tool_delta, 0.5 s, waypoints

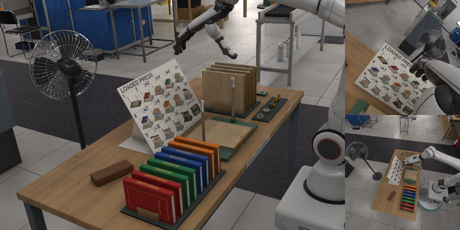R 86 391 1328, 5 100 3, -83 2 56, 136, tips 21 -49 152, 30 180 153, 5 181 153, -18 181 149, -43 176 120. Base. Camera 762, -3 41 91, 100 8 0

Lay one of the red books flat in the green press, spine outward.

R618496527505481498500t500507505i500495504m500495505r500497503l501496505 B500500500
